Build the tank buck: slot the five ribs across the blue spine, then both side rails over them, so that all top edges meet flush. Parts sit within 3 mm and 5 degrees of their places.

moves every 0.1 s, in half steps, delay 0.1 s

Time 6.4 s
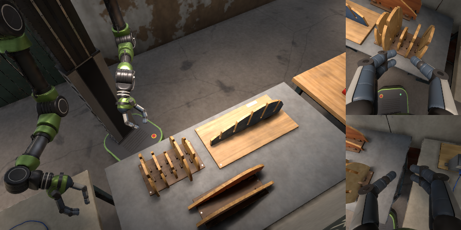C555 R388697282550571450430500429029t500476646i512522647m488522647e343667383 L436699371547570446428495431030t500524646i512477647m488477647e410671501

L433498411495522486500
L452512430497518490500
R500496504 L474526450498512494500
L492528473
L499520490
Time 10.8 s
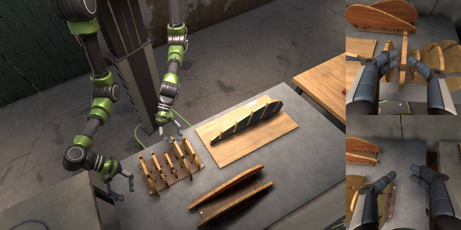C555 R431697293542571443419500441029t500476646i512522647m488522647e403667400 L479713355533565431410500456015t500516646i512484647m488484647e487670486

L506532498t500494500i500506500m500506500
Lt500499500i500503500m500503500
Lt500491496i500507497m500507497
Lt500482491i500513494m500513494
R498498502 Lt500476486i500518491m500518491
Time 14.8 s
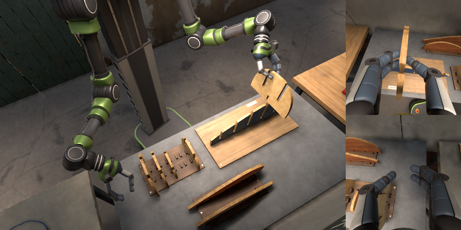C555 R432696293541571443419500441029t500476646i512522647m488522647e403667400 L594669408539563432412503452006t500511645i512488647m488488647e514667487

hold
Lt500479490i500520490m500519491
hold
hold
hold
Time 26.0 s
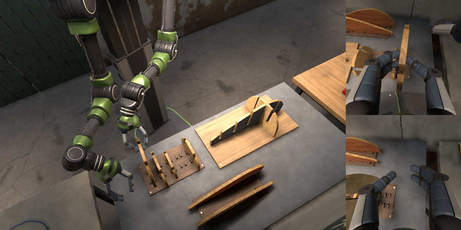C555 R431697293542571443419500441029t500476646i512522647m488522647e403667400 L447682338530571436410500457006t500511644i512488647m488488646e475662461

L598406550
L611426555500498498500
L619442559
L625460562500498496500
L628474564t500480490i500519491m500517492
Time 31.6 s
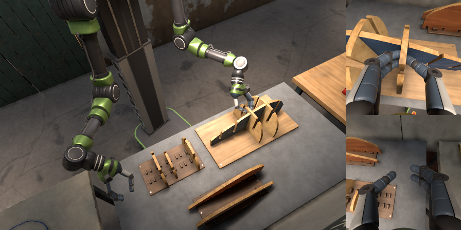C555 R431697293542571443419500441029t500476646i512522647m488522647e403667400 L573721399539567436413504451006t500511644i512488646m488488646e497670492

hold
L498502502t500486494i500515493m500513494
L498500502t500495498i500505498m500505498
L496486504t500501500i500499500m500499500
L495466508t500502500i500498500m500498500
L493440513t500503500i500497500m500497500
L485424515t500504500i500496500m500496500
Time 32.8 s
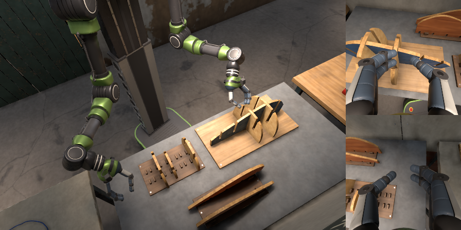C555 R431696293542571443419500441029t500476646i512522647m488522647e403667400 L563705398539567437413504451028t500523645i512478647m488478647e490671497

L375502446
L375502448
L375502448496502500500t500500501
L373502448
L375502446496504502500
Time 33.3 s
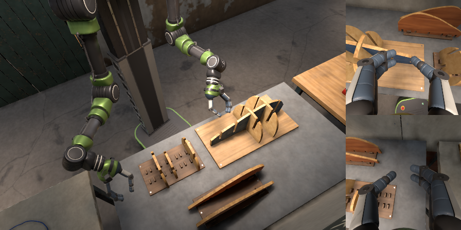C555 R431697293541571443419500441029t500476646i512522647m488522647e403667400 L537706386538567436412504452030t500524645i512477647m488477647e485671503

L375502446
L375502448
L375502448
L375502448498504500500
L375502446496504502500
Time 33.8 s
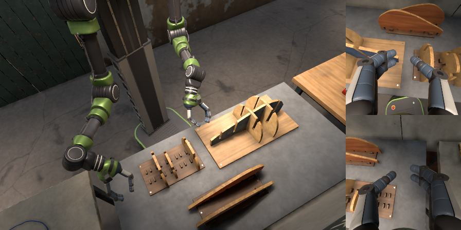C555 R431697293541571443419500441029t500476646i512522647m488522647e403667400 L508706373537566435412503453030t500524646i512477647m488477647e488671502

L373502448
L373500446
L373500448498504502500
L375502448
L375502448498504500500
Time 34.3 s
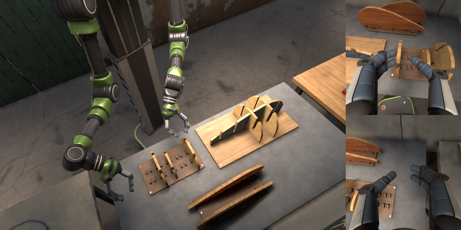C555 R431697293541571443419500441029t500476646i512522647m488522647e403667400 L481707361536565433411502455030t500524646i512477647m488477647e487671491

L377502448
L380502449
L390506453498502502500
L406514457
L439526465
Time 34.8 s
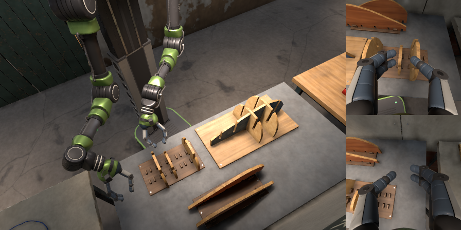C555 R431697293541571443419500441029t500476646i512522647m488522647e403667400 L456708349535564432410502456030t500524646i512477647m488477647e480668475

L468534474
L489528487
hold
hold
hold
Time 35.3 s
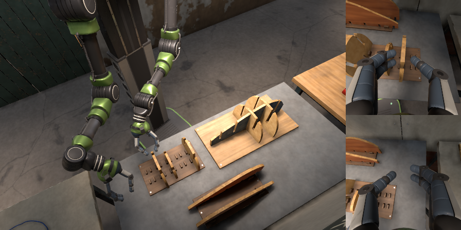C555 R431697293542571443419500441029t500476646i512522647m488522647e403667400 L450714344534564432410501456030t500524646i512477647m488477647e478666470

hold
L504516496498502500500t500494500i500505500m500505500
L507534491498502502500
L511552485t500494500i500505500m500505500
L511556483t500494500i500506500m500505500
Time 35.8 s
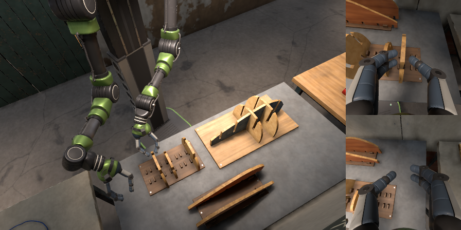C555 R431697293542571443419500441029t500476646i512522647m488522647e403667400 L450717343533564431410500457022t500519646i512480647m488481647e478666470

L509550485t500494500i500505500m500505500
L507540489t500494500i500505500m500505500
L504522496t500494500i500506500m500506500
Li500506500m500506500
L500502504t500495498i500504499m500504499
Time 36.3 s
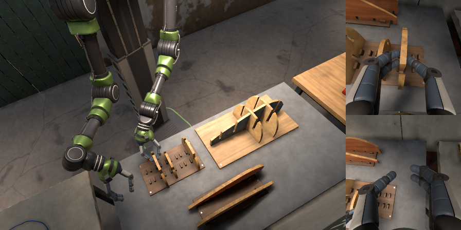C555 R431697293542571443419500441029t500476646i512522647m488522647e403667400 L452726340533564431410500457009t500512646i512486647m488486647e477664464

Lt500486493i500509496m500510496
Lt500478487i500515492m500516492
Lt500476486i500518491m500518491
L500490504t500477487i500519491m500519491
L500474504t500478488
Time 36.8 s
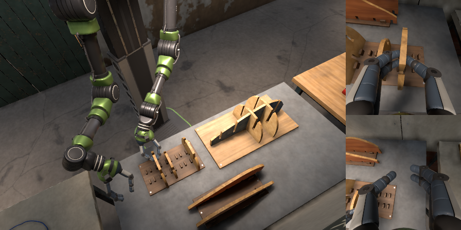C555 R431697293542571443419500441029t500476646i512522647m488522647e403667400 L452726340533564431410500457006t500510645i512487646m488487647e477664464

L500450504
L502428504
L508406505
L519388511
L538382519
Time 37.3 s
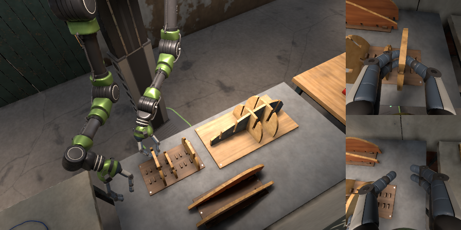C555 R431697293542571443419500441029t500476646i512522647m488522647e403667400 L453714341533565431410500457006t500510645i512487647m488487647e478665467

L559384529
L580400542
L598416550498500498500
L611440557
L621460560498498498500
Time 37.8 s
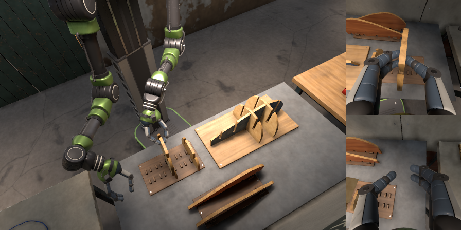C555 R431697293542571443419500441029t500476646i512522647m488522647e403667400 L467693348533564431410500457006t500510645i512487647m488487647e483668476

L625474562500498498500
L627480562
L626482564500498498500
L626484564
L626484564500496498500
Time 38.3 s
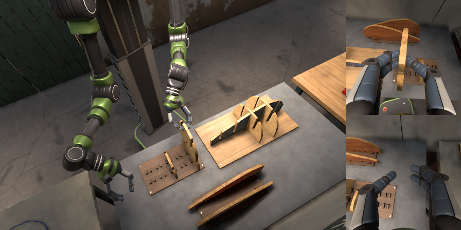C555 R431697293542571443419500441029t500476646i512522647m488522647e403667400 L497687362533564431410500457006t500510645i512487647m488487647e489671492

L628484564
L628484564
L628484564500498498500
L626484564500498496500t500479489m500520491
L625486562
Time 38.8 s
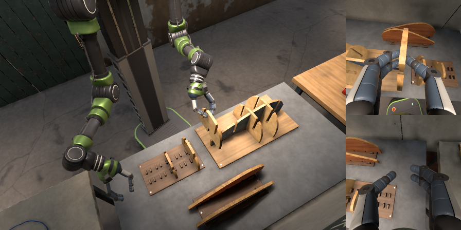C555 R431697293542571443419500441029t500476646i512522647m488522647e403667400 L524684375535564431410501456006t500510645i512487647m488487647e488671498

L625484562
L627484562500498498500
L628484564
L628486564500496498500
L626484564
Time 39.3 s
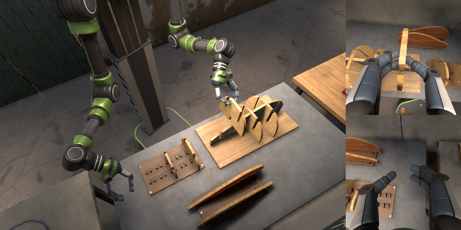C555 R431697293542571443419500441029t500476646i512522647m488522647e403667400 L548681386536563431411502455006t500510645i512487647m488487647e490671496

L626484564
L626484564500498498500
L628484564
L628484564500498498500
L628484564
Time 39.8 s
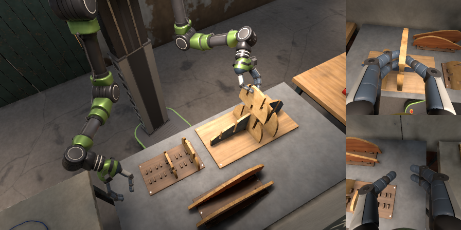C555 R431697293542571443419500441029t500476646i512522647m488522647e403667400 L578678401537562431411502454006t500510645i512487647m488487647e502669490

L626484564
L623484562500498498500
L621490562
L615500559500496498500
L596520550
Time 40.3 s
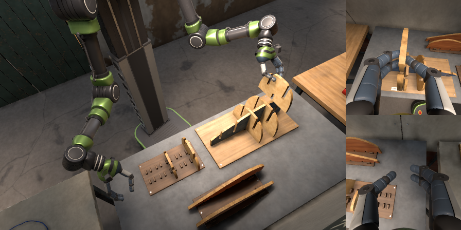C555 R431697293542571443419500441029t500476646i512522647m488522647e403667400 L604676414538562431412503454006t500510645i512487647m488487647e520665487

L569540537
L540552523
L519550513
L504536506
L500518504
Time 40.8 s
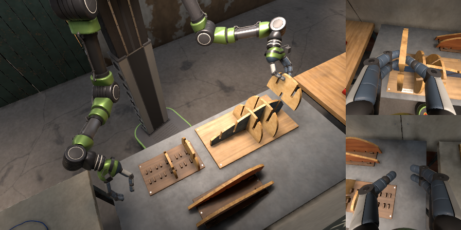C555 R432696293541571443419500441029t500476646i512522647m488522647e403667400 L614685418539562432412503453006t500510645i512487647m488487647e526663488

hold
L498500502
Lt500480490i500520491m500520490
hold
hold
hold
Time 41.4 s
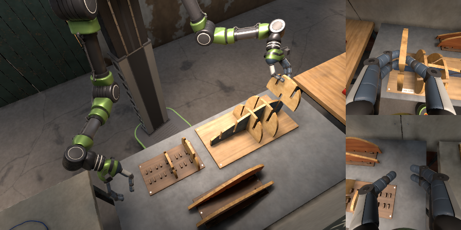C555 R432697293541571443419500441029t500476646i512522647m488522647e403667400 L614687418539562432412503452006t500510645i512487647m488488646e525663488

hold
L496496500
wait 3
L498502500500502498500
L496508500500502496500
L496518500
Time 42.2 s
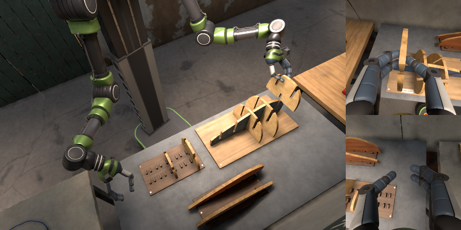C555 R432696293541571443419500441029t500476646i512522647m488522647e403667400 L614687418539562432412504453006t500510645i512487647m488488646e525663488

L496528500
L498542500
L498550502
L498552502
L498548502
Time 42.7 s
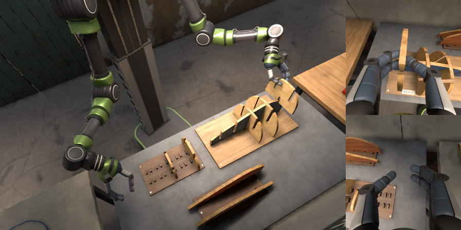C555 R431696293542571443419500441029t500476646i512522647m488522647e403667400 L614694418539561432412505453006t500510645i512487647m488488646e524663488

L498544502
L498544502
L498550502
L498556502
L498556502
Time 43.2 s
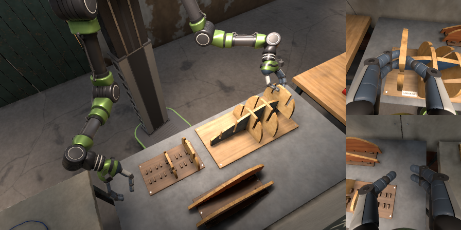C555 R431696293542571443419500441029t500476646i512522647m488522647e403667400 L614704418539561432412505453006t500510645i512487647m488488646e524663488

L498550502
L498544502
L498542502
L498544502
L496546502
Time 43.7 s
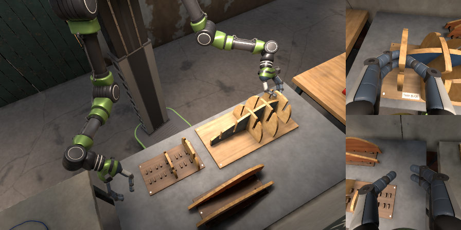C555 R432696293541571443419500441029t500476646i512522647m488522647e403667400 L614716418539561432412505453006t500510645i512487647m488488646e526662487

L498540502
L498532502
L498520502
L498514502
L498506502
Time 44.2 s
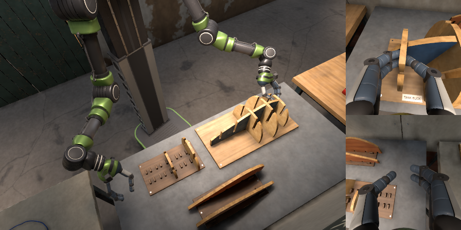C555 R432697293541571443419500441029t500476646i512522647m488522647e403667400 L614724418540561432412505453006t500510645i512487647m488488646e529661487

L498504502
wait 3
L498502502t500490496i500511496m500511496
Lt500501500i500501500m500501500
L496486506t500502500i500499500m500499500
L493466509t500502500i500497500m500497500
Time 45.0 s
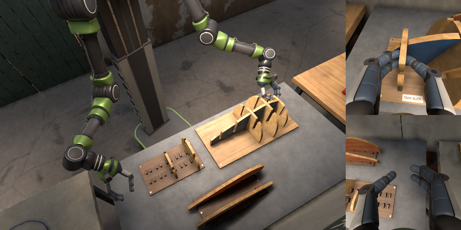C555 R431696293542571443419500441029t500476646i512522647m488522647e403667400 L614725418540561432412505453008t500512645i512486647m488487647e529661487

L491440515t500503500i500496500m500496500
L485420517t500508500i500492500m500492500
L467406513t500511500i500492500m500492500
L442406503500502502500t500508500
L412428481i500497500
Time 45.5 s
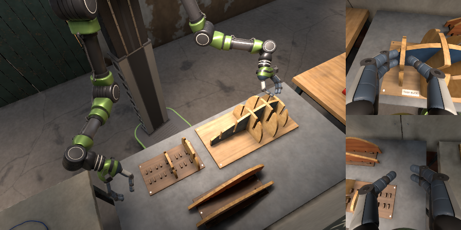C555 R432696293541571443419500441029t500476646i512522647m488522647e403667400 L612713420540562432412505453023t500519645i512480647m488480647e522664489

L391460463502502502500
L377488448502502502500t500501500
L373500442502502502500
L371504442500502504500
L371506442500502504500
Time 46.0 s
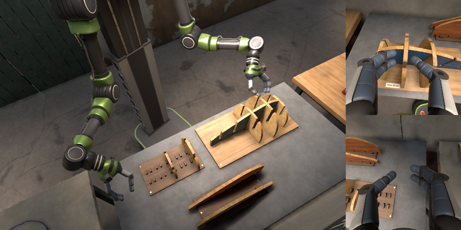C555 R431697293541571443419500441029t500476646i512522647m488522647e403667400 L590704413538564433411505454030t500524645i512477647m488477647e504669491

L373506444500502504500
L373506442
L373506442502502504500
L373508442
L375508444502502504500
